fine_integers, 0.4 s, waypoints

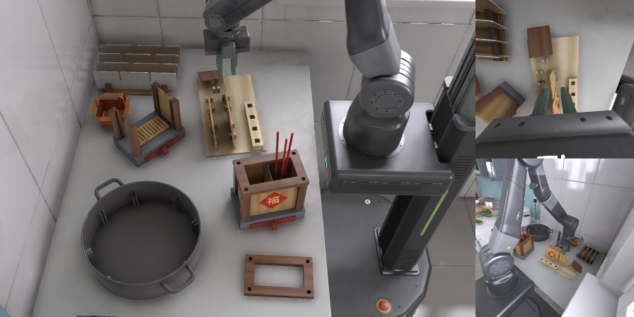R 431 -149 941, 0 0 -100, -99 -16 0, 23. Camera 393 872 1893, 0 -61 -79, -100 -2 1
43076,-14865,94084,23908,-20364,-72,2322

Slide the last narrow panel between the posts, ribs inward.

43186,-14764,89878,23884,-20335,-72,2322
